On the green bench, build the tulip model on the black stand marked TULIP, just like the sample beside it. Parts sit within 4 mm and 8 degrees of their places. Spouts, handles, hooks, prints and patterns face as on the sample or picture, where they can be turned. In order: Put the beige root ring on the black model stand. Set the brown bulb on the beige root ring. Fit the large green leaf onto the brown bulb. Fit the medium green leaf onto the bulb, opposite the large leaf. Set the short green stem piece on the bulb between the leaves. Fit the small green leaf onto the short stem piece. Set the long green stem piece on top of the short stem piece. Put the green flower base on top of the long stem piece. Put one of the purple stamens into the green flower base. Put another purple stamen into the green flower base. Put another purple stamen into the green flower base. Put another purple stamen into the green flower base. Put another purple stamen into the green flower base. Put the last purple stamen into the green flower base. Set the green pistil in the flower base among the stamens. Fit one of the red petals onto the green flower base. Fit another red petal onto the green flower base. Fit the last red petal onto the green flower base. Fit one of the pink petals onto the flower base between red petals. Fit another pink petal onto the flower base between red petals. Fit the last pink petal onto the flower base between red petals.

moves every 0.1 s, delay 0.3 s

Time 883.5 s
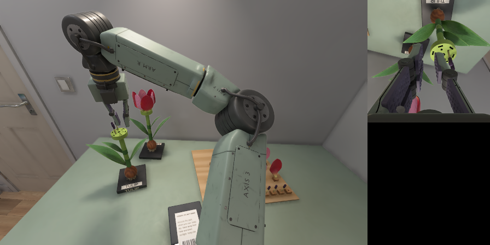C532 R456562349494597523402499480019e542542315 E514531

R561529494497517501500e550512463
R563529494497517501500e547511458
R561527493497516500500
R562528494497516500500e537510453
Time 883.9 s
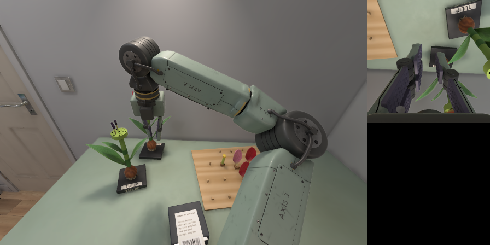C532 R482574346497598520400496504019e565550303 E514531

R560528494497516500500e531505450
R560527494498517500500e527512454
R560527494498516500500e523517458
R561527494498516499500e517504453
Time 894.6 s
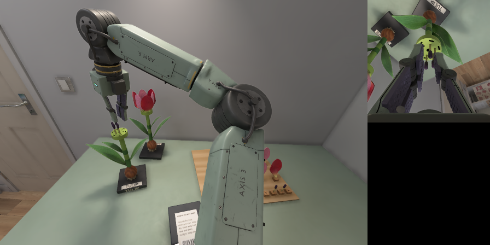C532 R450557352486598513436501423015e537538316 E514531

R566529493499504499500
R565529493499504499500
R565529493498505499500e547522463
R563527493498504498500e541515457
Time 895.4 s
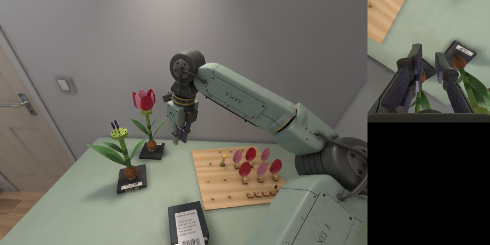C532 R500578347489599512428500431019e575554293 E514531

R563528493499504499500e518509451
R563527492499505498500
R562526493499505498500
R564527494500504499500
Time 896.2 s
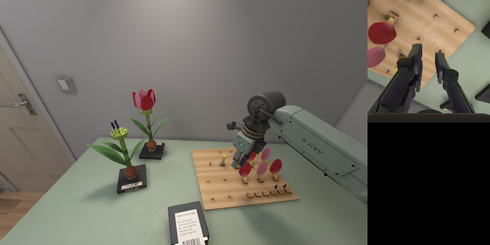C532 R558603341492599512419501441019e594571251 E514531

R561526494500504499500
R554523495500504499500
R541518496500503498500
R524510498500502498500
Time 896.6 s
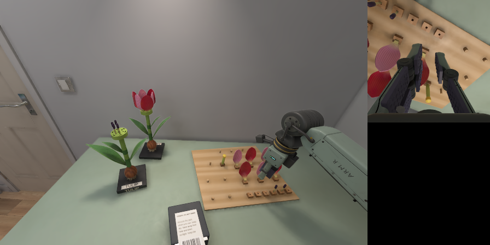C532 R581614338495599511416501445019e595576244 E514531

hold
hold
hold
R500500501
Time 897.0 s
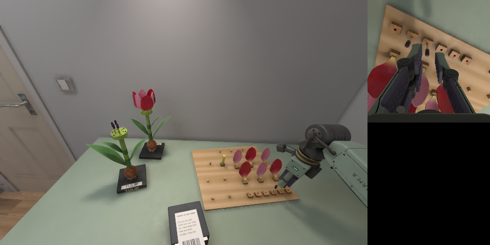C532 R599622335496599511414502449019e595580241 E514531

hold
R499506502
R498517504501500500500
R498522505
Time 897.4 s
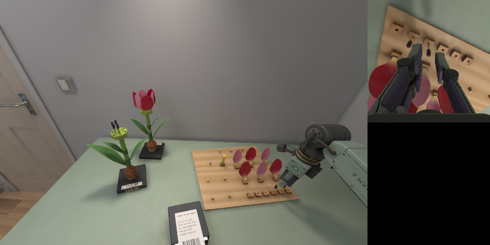C532 R600622336496599511414503449019e595580241 E514531

R499520503
R499512502
hold
R500501500
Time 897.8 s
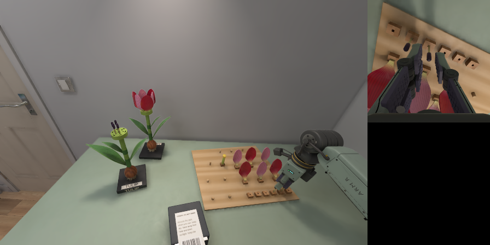C532 R599628337496599512414503449019e595583241 E514531

R500500500500500500488
hold
hold
hold
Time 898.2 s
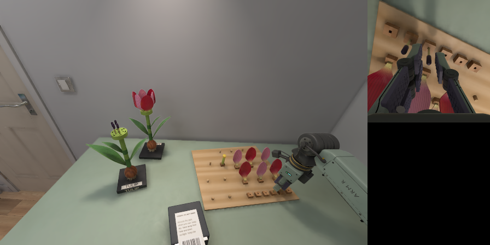C532 R599631338496599512414503449019e595585241 E514531

hold
hold
hold
hold
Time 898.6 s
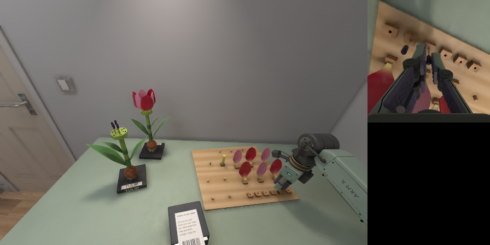C532 R599631338496599512414503449007e595585241 E514531

R500488500
R499478501
R499482501
R497492501500499500500
R486484502500496500500
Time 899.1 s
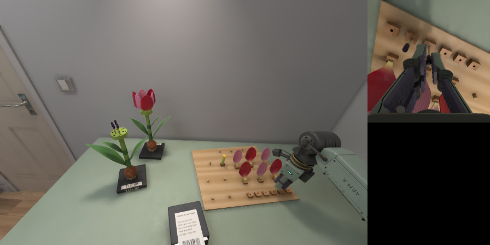C532 R599627338497599512414503449007e595584241 E514531

R472470504500493500500
R456465506499490500500
R444465508499487501500
R438468508499486501500e495470520
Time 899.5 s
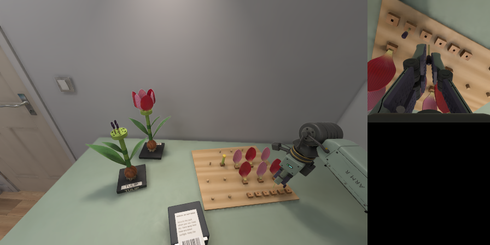C532 R594620338496599512416503446007e595580242 E514531

R436470509499486501500e493468523
R435471509499485501500
R437472509499485501500
R438471509499486502500
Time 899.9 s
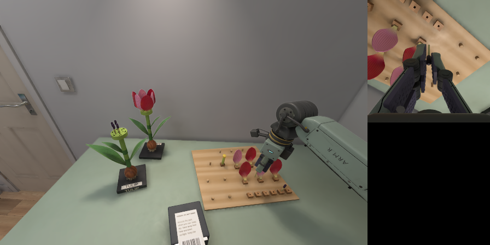C532 R571605342494599510428502431007e594570249 E514531

R436470509499485502500
R436471509500485502500
R435471510500485502500
R438472509500486502500
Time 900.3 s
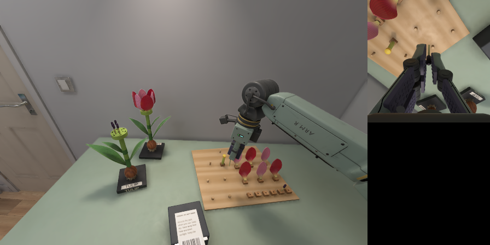C532 R541591346491599506446500416007e588558267 E514531

R438472508500486502500
R438471509500486502500e469487545
R437471509500486502500e464487545
R437472509500486502500
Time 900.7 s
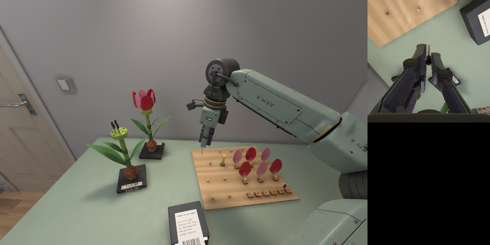C532 R516580349488599504463500407007e581551280 E514531

R438472509501486502500
R436474509501486502500
R435478509501486502500
R433484509501488502500
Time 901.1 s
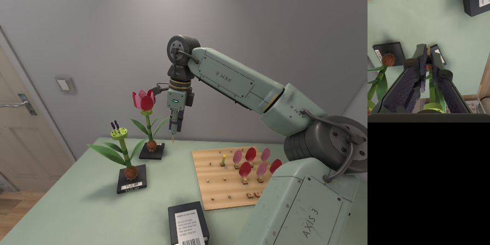C532 R489568353485599501484499401007e565545299 E514531

R433491510502489502500
R443500509502492502500
R454505507501495502500
R474505504
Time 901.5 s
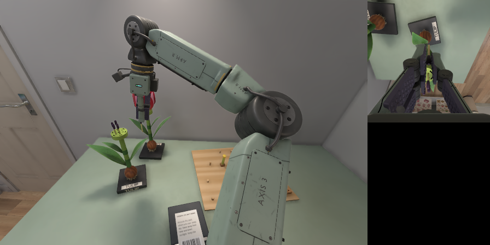C532 R461560357483599498503499400007e543538313 E514531

R491503502
hold
hold
hold
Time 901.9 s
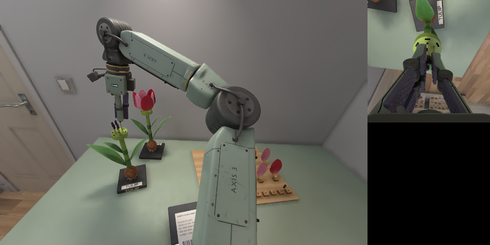C532 R444561359482598498510500401007e527538319 E514531

hold
R500501500502500499500
R500503500504500499500e502503501
Re501505503
hold
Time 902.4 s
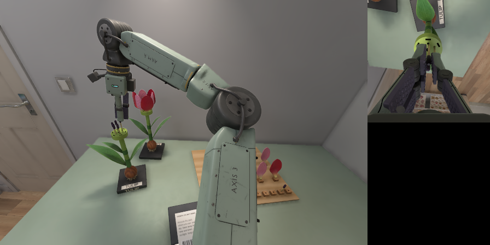C532 R445561359482598499510501400007e527538319 E514531

hold
hold
R500501500
hold
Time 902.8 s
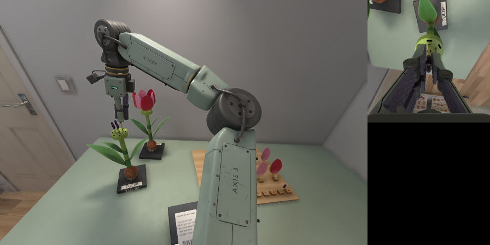C532 R445561359483598502510504401007e528539320 E514531

hold
R499500500
R499502500
R500503500
R500505500
R500505500
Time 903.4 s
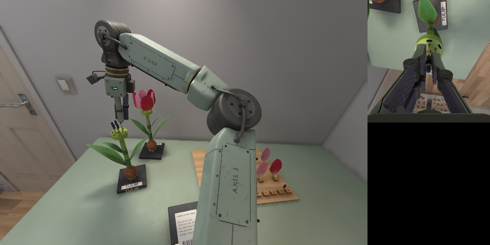C532 R444562359483598502510504401007e528540320 E514531

R500504500
hold
hold
hold
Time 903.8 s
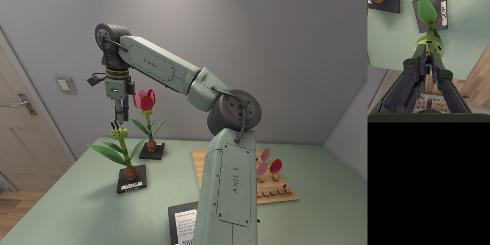C532 R444563359482598502510504401007e528540320 E514531

R500501500500500500508
hold
hold
hold
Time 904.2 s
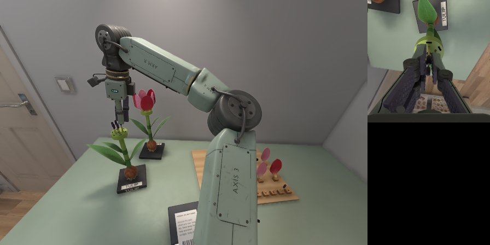C532 R444564359483598502510504401007e528540320 E514531

R500499500
hold
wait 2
R500494500
R499489500
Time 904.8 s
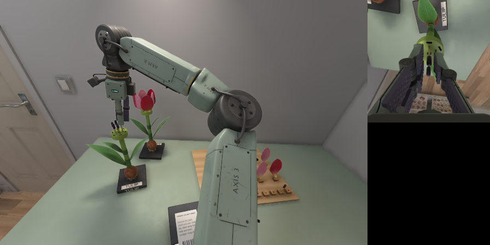C532 R444564359483598502510504401015e528540320 E514531

R498490499
R497495499500500500485
R495498498
R491499497
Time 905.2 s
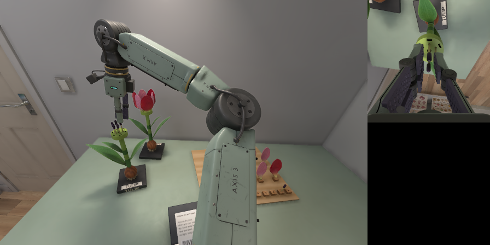C532 R444561359483598502510504401015e528539320 E514531

R489500497
R490500497500500499500
R494501498
R498502499
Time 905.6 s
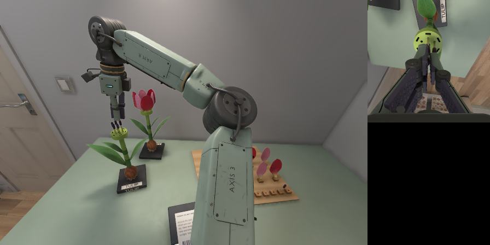C532 R441560358483598502510504401000e525538320 E514531

R500504500
R501505501
R503505501
R505504500
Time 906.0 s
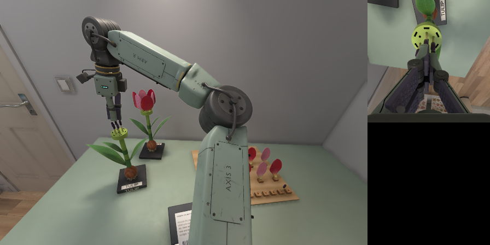C532 R439561357484599502510504401000e523538320 E514531

R506505501
R506506501
R505507501
R504506500
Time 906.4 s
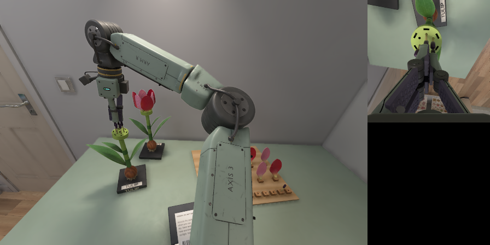C532 R441562357483599502510504401000e524539320 E514531

R502505501
R500505501
R496504501
R493503500
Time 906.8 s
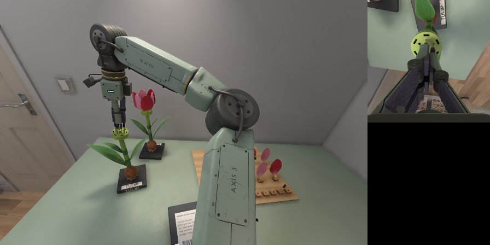C532 R443564358483599502510504401000e527540320 E514531

R491503500
R491503500
R494503500
R497504500
